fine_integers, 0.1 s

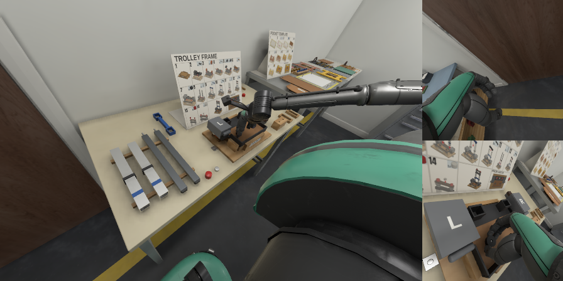R 390 -493 825, 1 1 -100, 57 -82 0, 19, tips 16 31 124, 23 65 125, 7 65 125, -10 42 56, -22 41 51. L 391 497 929, 0 0 -100, -90 -44 0, 31, tips 15 -24 125, 24 -70 125, 6 -70 125, -10 -40 66, -21 -39 60. Base. Head -42 34. Camera 170 -59 1198, 46 -55 -69, -65 -74 16
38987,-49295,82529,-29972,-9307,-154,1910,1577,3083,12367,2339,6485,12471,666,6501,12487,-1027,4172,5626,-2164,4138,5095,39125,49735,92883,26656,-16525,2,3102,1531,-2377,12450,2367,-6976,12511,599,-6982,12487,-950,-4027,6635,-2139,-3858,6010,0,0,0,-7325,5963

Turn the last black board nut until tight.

39067,-49375,82499,-31431,-1236,-44,518,1577,3283,12367,2339,6385,12471,666,6401,12487,-1046,4181,5623,-2123,4147,5071,39127,49716,92892,26659,-16525,-1,3083,1542,-2346,12456,2368,-7048,12478,644,-6986,12495,-950,-4027,6646,-2105,-3857,5980,-3,1,-2,-7315,5964
